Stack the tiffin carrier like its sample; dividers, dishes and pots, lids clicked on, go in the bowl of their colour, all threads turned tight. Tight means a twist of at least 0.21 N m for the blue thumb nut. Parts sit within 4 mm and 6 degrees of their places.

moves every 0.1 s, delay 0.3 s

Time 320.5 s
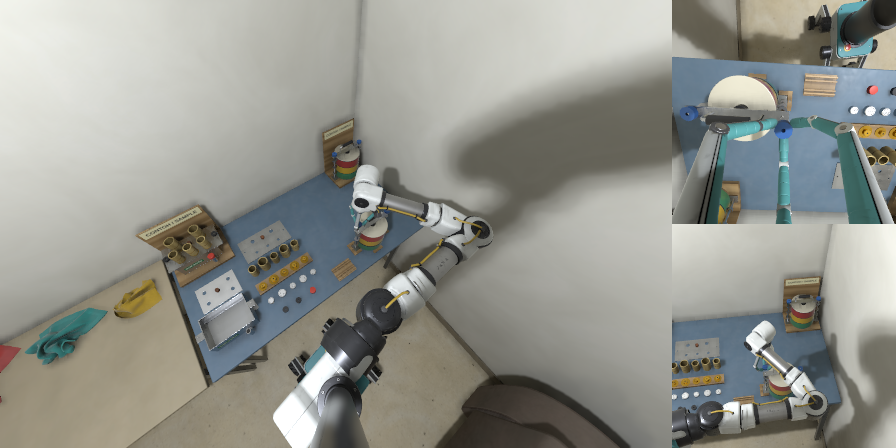C559 R524715379499600500401499483022t500483699i515508698m485508699e603656334 E454559

R501518498
R501514499
R500510499
R499507499
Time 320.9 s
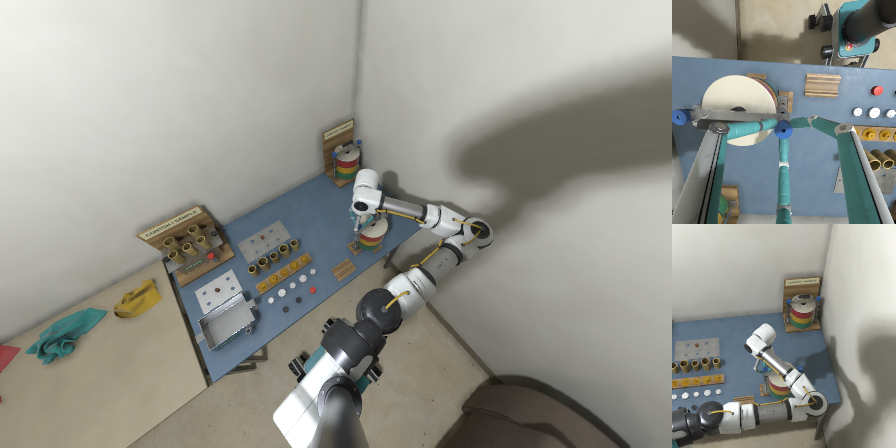C559 R524721379499600500401499483022t500483699i515508698m485508699e604657333 E454559

R499504498
hold
hold
hold
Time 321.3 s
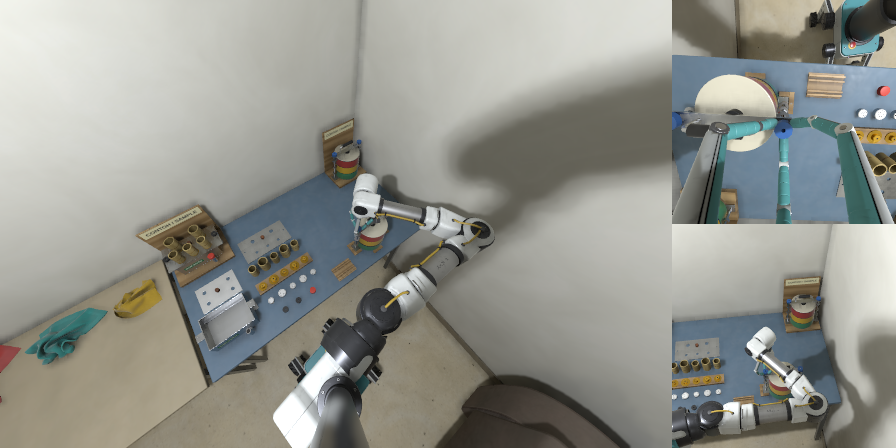C559 R525725379499600500401499483022t500483699i515508698m485508699e604656332 E454559

R500500499t500513496i488490495
R500502499500501500500
R500502499500508500500
R500502498500515500500
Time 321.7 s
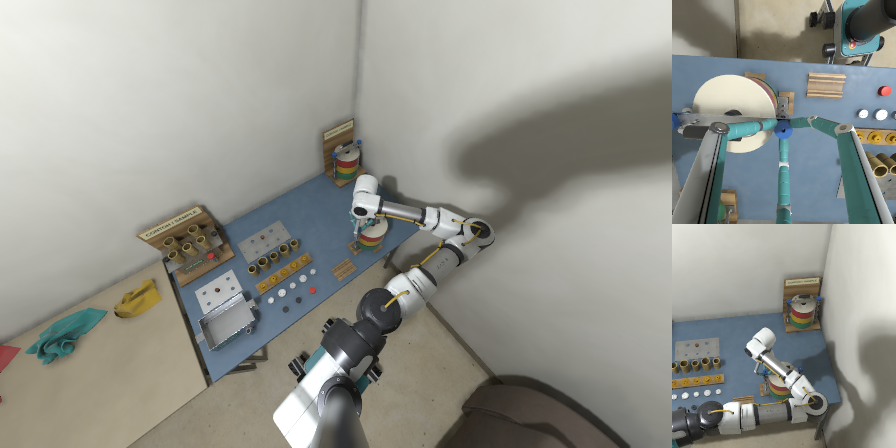C559 R525726379499600500401499483022t500483699i515508698m485508699e604656332 E454559

R499501498500521500500
R499501498500523500500
R499501498500524500500e502503499
R500501498500524500500
